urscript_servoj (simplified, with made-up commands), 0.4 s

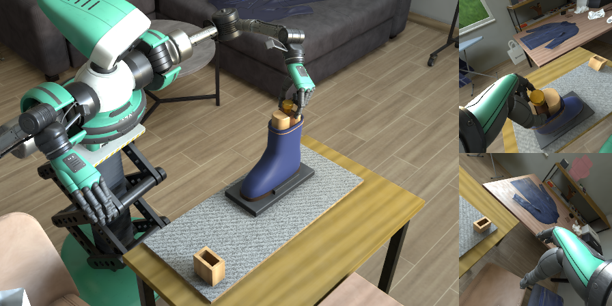R joints 116 88 -63 112 -89 94 -156, 443 -390 377, 0 0 -100, 100 0 0, 96, tips 15 -12 123, 21 106 124, 4 106 125, -13 107 122, -28 104 102. L joints 128 78 -100 98 114 -65 8, 538 303 288, -10 -34 -93, -95 31 -1, 36, tips 15 -12 124, 15 -82 126, 6 -44 74, -10 -40 66, -22 -39 60. Torso joints 176. Camera 1219 -923 1239, -46 63 -63, 80 59 0
right: servoj([2.0186, 1.5331, -1.0944, 1.9580, -1.5602, 1.6367, -2.7197])
right: rq_move(0)
right: set_thumb([0.015, -0.012, 0.123])
right: set_index([0.021, 0.106, 0.124])
right: set_middle([0.004, 0.106, 0.125])
right: set_ring([-0.013, 0.107, 0.122])
right: set_little([-0.028, 0.104, 0.102])
left: servoj([2.2254, 1.3527, -1.7430, 1.7046, 1.9912, -1.1318, 0.1380])
left: rq_move(159)
left: set_thumb([0.015, -0.012, 0.124])
left: set_index([0.015, -0.082, 0.126])
left: set_middle([0.006, -0.044, 0.074])
left: set_ring([-0.010, -0.040, 0.066])
left: set_little([-0.022, -0.039, 0.060])
set_torso([0.176])

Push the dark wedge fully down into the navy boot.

left: servoj([2.2184, 1.3557, -1.7449, 1.7103, 1.9881, -1.1230, 0.1372])
left: rq_move(213)
left: set_thumb([0.016, -0.026, 0.123])
left: set_index([0.017, -0.067, 0.124])
left: set_middle([0.006, -0.044, 0.072])
left: set_ring([-0.010, -0.040, 0.063])
left: set_little([-0.021, -0.040, 0.058])
